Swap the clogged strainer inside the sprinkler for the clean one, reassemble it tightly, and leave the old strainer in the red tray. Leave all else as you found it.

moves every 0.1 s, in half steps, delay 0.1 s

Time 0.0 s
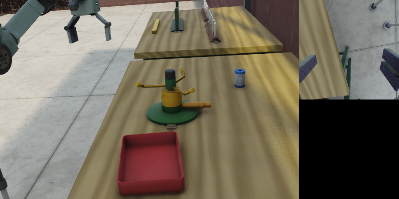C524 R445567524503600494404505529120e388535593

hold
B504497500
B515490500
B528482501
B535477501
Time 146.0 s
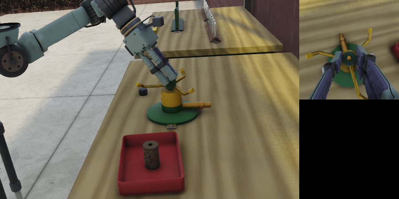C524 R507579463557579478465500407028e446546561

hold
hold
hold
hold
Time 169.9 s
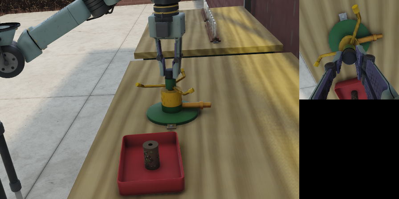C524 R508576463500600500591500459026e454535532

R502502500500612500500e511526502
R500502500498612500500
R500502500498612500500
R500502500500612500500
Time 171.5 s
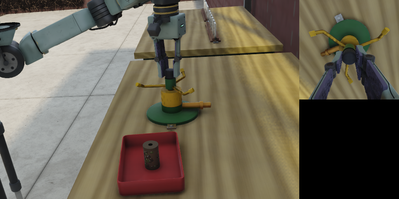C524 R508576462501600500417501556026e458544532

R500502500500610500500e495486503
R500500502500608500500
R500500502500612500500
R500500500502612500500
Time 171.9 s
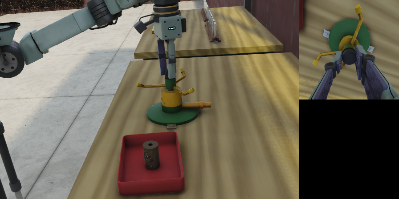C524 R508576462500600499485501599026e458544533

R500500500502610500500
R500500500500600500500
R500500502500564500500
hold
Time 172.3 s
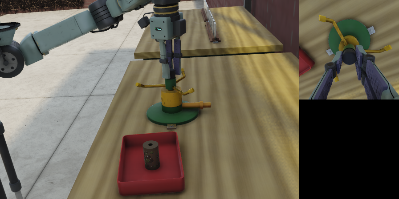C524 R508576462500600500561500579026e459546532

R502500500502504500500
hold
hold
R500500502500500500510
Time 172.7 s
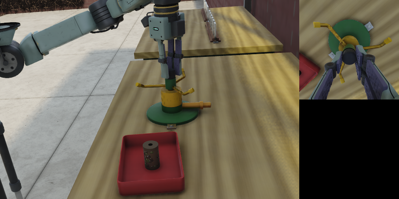C524 R508576462500600500569500572026e459547532

hold
hold
R500500498
R500500498500492498500
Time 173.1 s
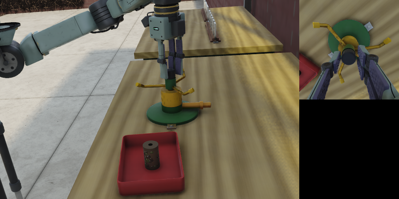C524 R508576463500600500569500572036e459547532

R500500500500454498500
R500500500500412500500
R500500500500394500500
R502500500500392500500
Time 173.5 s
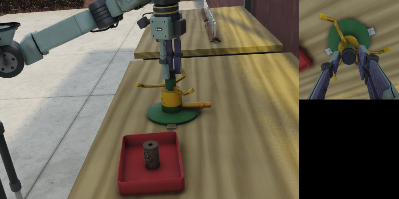C524 R508576463500600500541500591036e459545532

R500500500500392500500
R500500500500392500500
R500500500500388500500
R500500500500390500500
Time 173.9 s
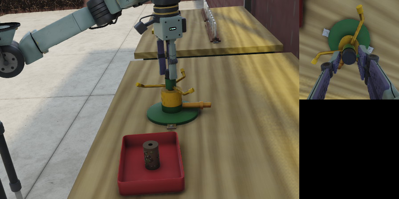C524 R508576463500600500461500592036e458542532

R500500500500390500500
R500500500498390500500
R500500500500390500500
R500500500500390500500
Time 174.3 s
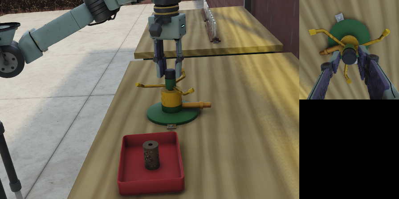C524 R508576463500600500406500534036e456539533

R500500500500390500500
R498500500500392500500
R500500500500388500500
R500500500500388500500e496494501
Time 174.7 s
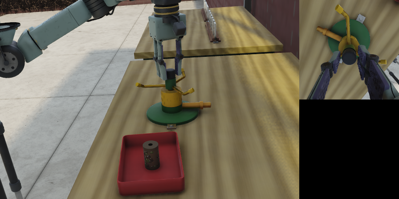C524 R508576462500600500411500454036e454535532

R500500500500392500500
R500500500500390500500e498496500
R500498500500390500500e502506502
R500500502500390500500
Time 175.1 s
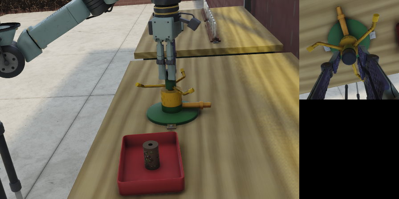C524 R508576462500600500485500401036e454534532

R500502500500390500500e500500500
R500500500502392500500e502504500
R500500500500390500500
R500500500500392500500e502502500
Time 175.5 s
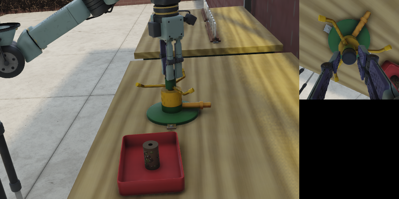C524 R508576463500600500555500416036e454534532

R500498500500390500500
R502500500500390500500e497492497
R500500500500390500500
R498500500500398500500
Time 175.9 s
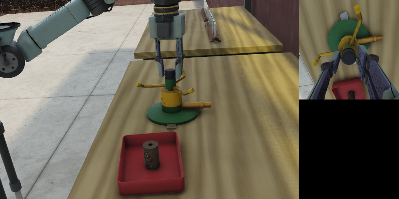C524 R508576463500600500599500484036e453532532

R500500500500438500500
R500500500500480500500
hold
R500500500500500500480
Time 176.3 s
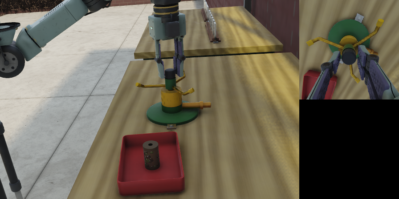C524 R508576462500600500595500532036e452530532

hold
hold
hold
hold
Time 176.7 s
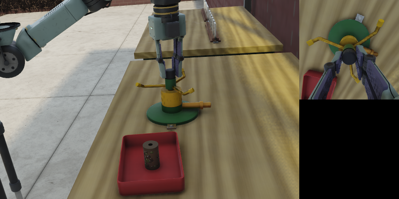C524 R508576462500600500595500532027e452530532

hold
hold
hold
R500500500500508500500
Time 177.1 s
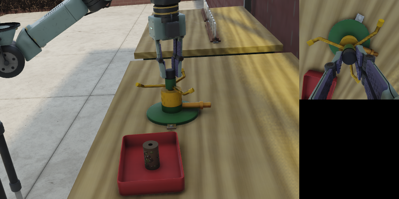C524 R508576462500600500595500532026e452530532

R500500500500546500500
R502500500500586500500
R502500500500604500500
R502500500500608500500
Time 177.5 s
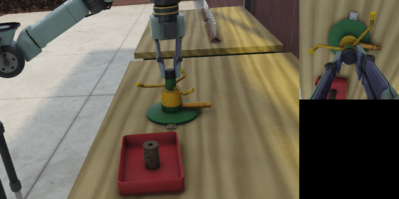C524 R508576462500600500600500498026e453532532

R502500500500608500500
R502500500500610500500
R502500500500610500500
R502500500500610500500
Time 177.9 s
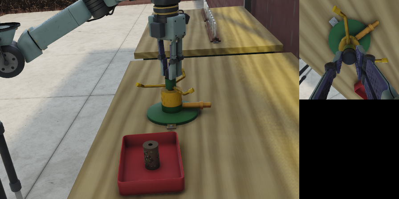C524 R508576463500600500559500419026e455537533

R502500500500610500500
R502500500500610500500
R500500500500608500500
R500500500500610500500
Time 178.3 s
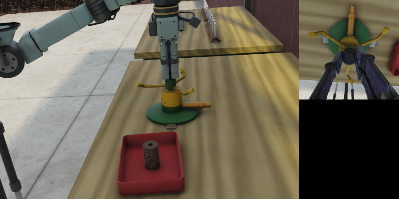C524 R508576463500600500490500400026e456540533

R500500500500610500500
R500500500500610500500
R500500500500610500500
R500500500500610500500e502500498
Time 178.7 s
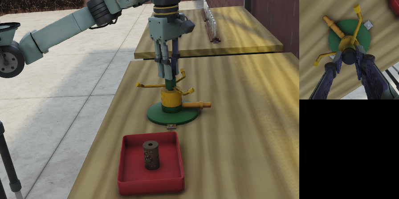C524 R508576463500600500420500439026e458543533

R500500500500608500500
R500500500500608500500
R500500500500612500500
R500500500500610500500e496490501
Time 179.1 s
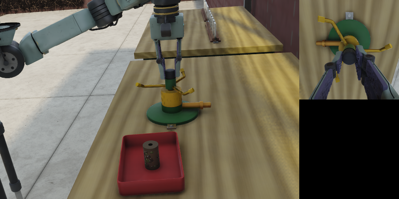C524 R508576463500600500402500518026e458544532

R500500500500608500500
R500500500500610500500
R500500500500608500500
R500500500500608500500e496490501
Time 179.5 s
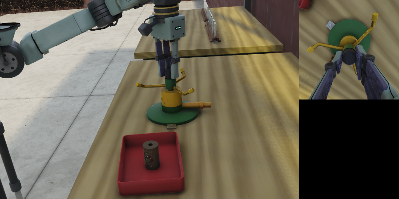C524 R508576462500600500448500585026e458544532

R500500500500610500500
R500500502500608500500
R500500502500610500500
R500500502500602500500
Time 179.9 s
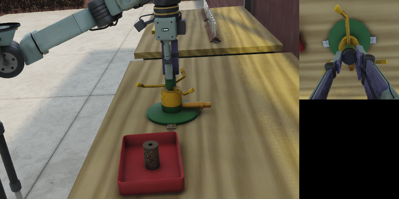C524 R508576462500600500527500596026e458545532

R500500500500562500500
R500500500500522500500
hold
hold
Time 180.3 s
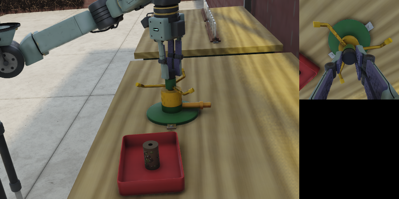C524 R508576462500600500569500573026e459546532

R500500502500500500510
hold
hold
hold
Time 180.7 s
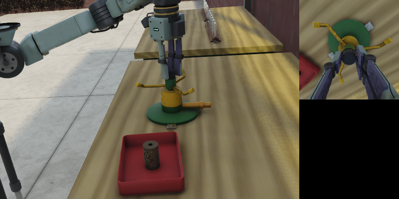C524 R508576463500600500569500572032e459546532

R500500498500492500500
R500500498500456500500
R500500500500418500500
R500500502500402500500
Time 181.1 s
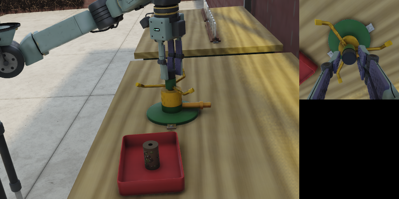C524 R508576462500600500558500582036e459546532

R500498500500398500500
R500498500500396500500
R500500500500396500500
R500500500500396500500
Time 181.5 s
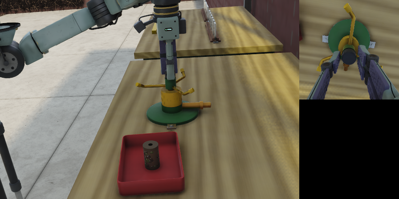C524 R508576463500600500486500599036e458543533

R500500500500398500500
R500500500500398500500
R500500500500396500500
R500500500500396500500e490476500
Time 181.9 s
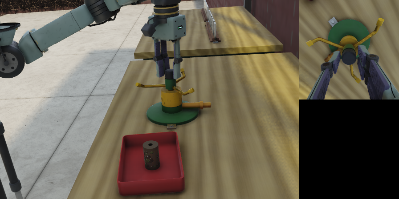C524 R508576463500600500420500560036e456540533

R500500500500398500500
R500498500500398500500
R500500500500398500500
R500500500500398500500e496492501
